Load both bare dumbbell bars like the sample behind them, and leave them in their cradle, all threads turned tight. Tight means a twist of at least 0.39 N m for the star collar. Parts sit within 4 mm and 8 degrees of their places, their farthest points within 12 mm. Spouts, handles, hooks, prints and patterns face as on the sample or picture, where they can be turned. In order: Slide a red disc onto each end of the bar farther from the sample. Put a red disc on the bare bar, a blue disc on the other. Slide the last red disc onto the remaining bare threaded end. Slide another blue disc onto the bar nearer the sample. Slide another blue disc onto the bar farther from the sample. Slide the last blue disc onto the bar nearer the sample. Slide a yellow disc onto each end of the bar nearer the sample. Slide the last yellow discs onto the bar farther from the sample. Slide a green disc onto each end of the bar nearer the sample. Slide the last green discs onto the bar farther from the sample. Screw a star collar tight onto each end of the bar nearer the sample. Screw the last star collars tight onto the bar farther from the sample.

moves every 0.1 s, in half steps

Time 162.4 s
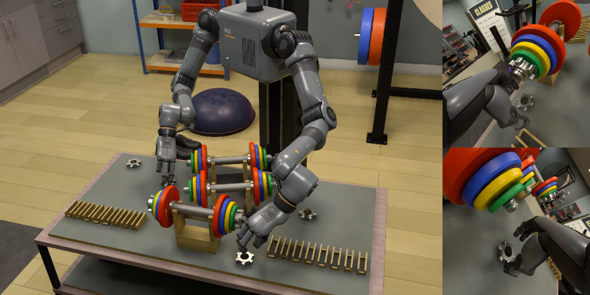C532 R437732581477597494508496400064t517508624i527588625m506588624r487540567e448695696 L508724484482597517581505559066t517495624i527413625m506412625r487460567e569679572

Ri500501500m500500499 L456544488t500493500i500505500m500504500r500500499
Rt500505500i500499500m500498500r500500499 L475534497t500499500i500501500m500502500r500501500
Rt501500500i500498500 L491518501t500496500i500503500m500503500r500501500
R501498503t500503500m500497500 Lt500501500i500499500m500501500r500500501
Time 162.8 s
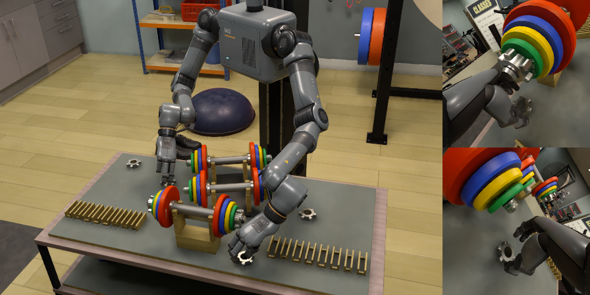C532 R437732580477597494508496400060t517510624i527586625m506586624r487540566e448695695 L503730483482597516581505559060t517491624i527416625m506414625r487460567e562679571

Rt500498500m500499500 Lr500499500
Rr500500501
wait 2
R497506501500498500500 L499506502500502500500
R497514503 L497514503
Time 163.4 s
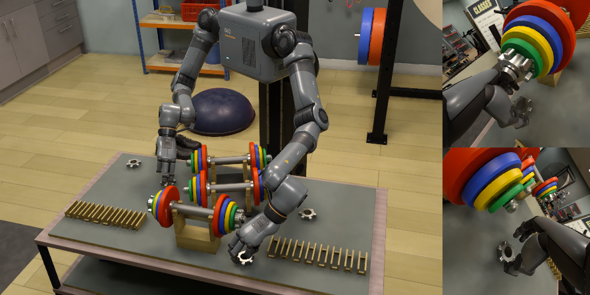C532 R437732581477597494509496400061t517509624i527586625m506585624r487540567e448695696 L503731483482597516581505559061t517492624i527415625m506415625r487460567e562679571

R497520503500498500500 L494522504500504500500
R495524502 L493524506500504500500
R495522502 L494522504500504500500
R497516501 L497518503
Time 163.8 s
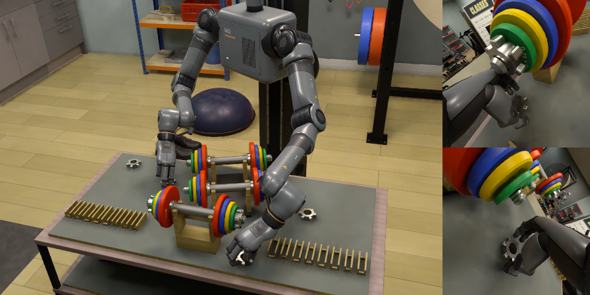C532 R436737581477597494510496401061t517509624i527586625m506585624r487540567e448696696 L502736484483597517582505556061t517492624i527415625m506415625r487460567e560679571

R500508500 L497508501500502500500
L502502501
hold
L502500501
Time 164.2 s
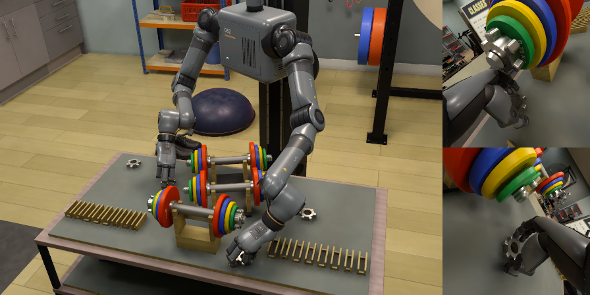C532 R436738581477597494510496401061t517508624i527586625m506585624r487540567e448696696 L502737484483597517583505556061t517492624i527415625m506415625r487460567e559679571

Rt500499500
hold
R500502500t500505500i500495500m500495500 Lt500496500i499506500m500506500
R500504500t500511500i499489500m500489500 L500502500t500490500i499511500m500511500
Rt500512500i499489500m500488500 Lt500489500i499512500m500512500
Rt501511500i499488500m500488500 Lt500490500i500499500m500512500
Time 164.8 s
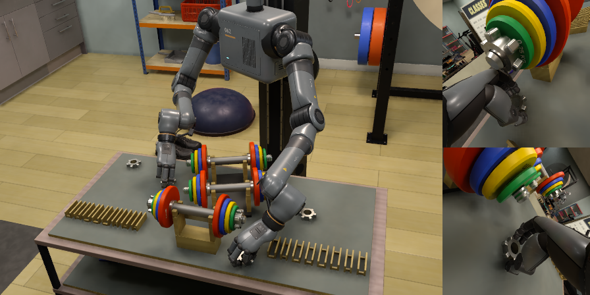C532 R436738581476597494510496401047t515514624i526576625m506577625r487540567e448696696 L502737485483597517583505556044t517484624i526424625m506424625r487460567e559679570

Rt501499500i500495500m500501500 Lt500498500m500505500
Rt502515498i500495499m500495498r500500498 Lt500503500m500506500
Rt504531493i499490497m500488496r500500497 Lt500494499i500505500m500504499
Rt505541487i499485495m500482493r500500497 L500502500t502477495i499514498m500511496r500500498
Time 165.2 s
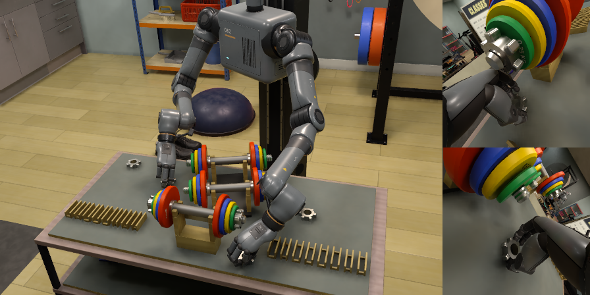C532 R436738581477597494510496401038t516517623i526570624m506575624r487540565e448696696 L502737484483597517583505556043t517484624i527421625m506429625r487460567e559679570

Ri499485495m500482493r500500497 Lt503462488i498521496m500517492r500500497
Rt505540486i498480494m500477492r500500497 Lt503463488m500519492r500500497
Rr500500497 Lt502472492i499513497m500515494r500500497
Rr500500497 Lt503474493r500500497
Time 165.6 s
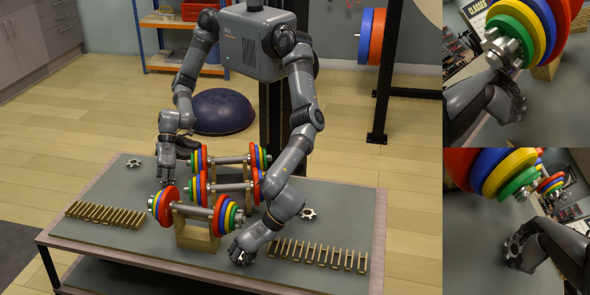C532 R436738581477597494510496401036t515519623i526569624m506574624r487540562e449696696 L502737484483597517583505556036t517480623i526425624m506430624r487459563e559679571

Rr500500497 Lr500500497
R500496500 L500494500r500500497
R500486500r500501498 L501484498
R500468500 L507466498502498501500i499512498m500514495r500499497
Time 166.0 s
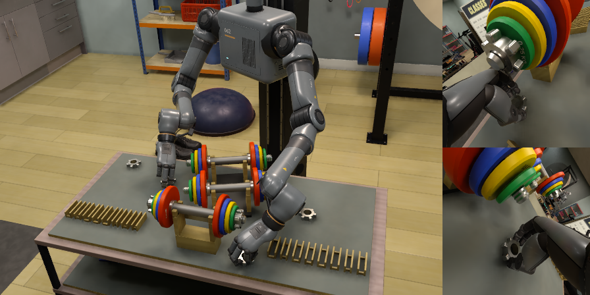C532 R436737581477597494510496401036t515519623i526569624m506574624r487541558e448696696 L502736484483597517583505556036t517480624i526425624m506430624r487459559e559679570

R504452500500500500500 L515450499504494501500
R501450496502502488500i499482494r500501499 L524450505513486505500
R495460490506506468500 L534462513525474512500t503470491i499515497m500516494r500499499
R489470483509508454500 L542474520533466515500t503466488i499517496m500518492
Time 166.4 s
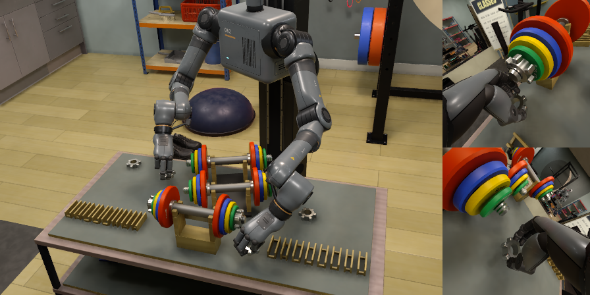C532 R436728580488599496507497400036t515519623i526569624m506574624r487542557e446693693 L507727486476594525576502565036t517480624i526425624m506430625r487458557e566679572

R491474479511508449500 L547480524535464515500t504462486i499519495m500520491
R491474478509508448500e470462461 L548480527535464515500
R491474479508508450500e469458463 L547480528535464515500
R486474480510508450500e474456462 L545480528535464515500
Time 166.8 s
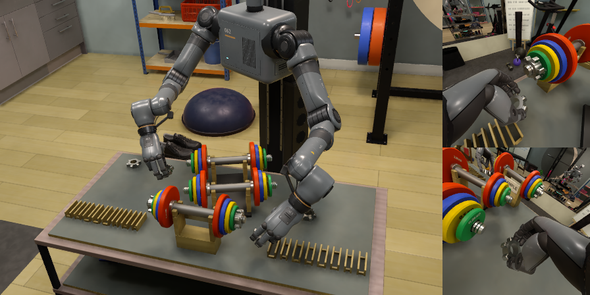C532 R436723575526596503500503400036t515519623i526569624m506574624r487542557e441686684 L516722492457582539555490583036t517480623i526425624m506430625r486458557e575684578

R488476481508508450500e476456461 L543482529537464516500
R490478481508508452500e479458466 L543484529537464516500
R491480484508508456500e483458466 L543486533535464515500
R493484489505506470500e491470473 L544488536536464513500
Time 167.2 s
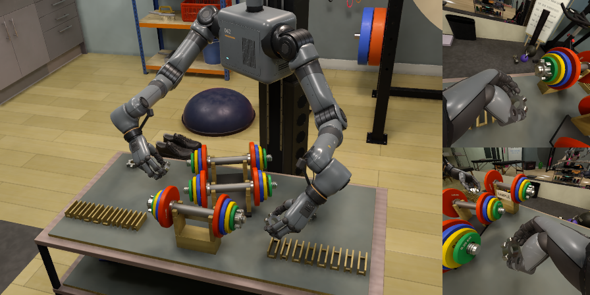C532 R435718571560580507497511401036t515519623i526569624m506574624r487542557e436676676 L525718498436564543533472590036t517480623i526425624m506430624r486458557e583689587

R498492495 L542488537537464516500
R500498500501502498500 L536492539537464516500
L534494541535466515500
R499500502500500500500t507540485r500501499 L534496541535466515500
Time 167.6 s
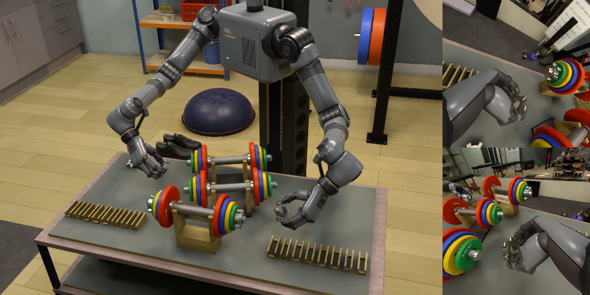C532 R435717570564577506496512401036t515519623i526569624m506574624r487542557e436675674 L533715507419544538513450586036t516480623i526425624m506430624r486458557e588693599

L533500542537466516500
L530502545537464516500
L529502547536464518500
L528502549536466518500
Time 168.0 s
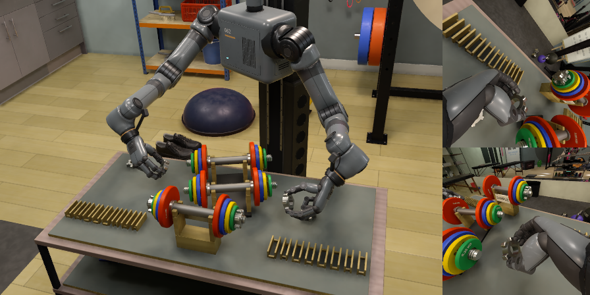C532 R434717570564576507496512401036t515519623i526569624m506574624r486543556e436675674 L539715516406524523499429570036t516480623i526425624m506430624r486458557e590698613

L528502549535466515500
L527502549535466515500
Rt506539486i499482495 L526502550537466516500
L526502550537464516500e518492571
